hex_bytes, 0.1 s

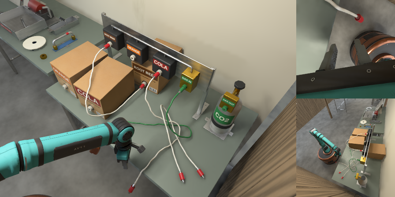R -95 978 397, 4 97 -23, -12 -22 -97, 40. Base. Camera 1800, 1 78 63, 100 -1 0

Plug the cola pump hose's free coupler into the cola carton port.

7E28588987C5831725A3E800800800
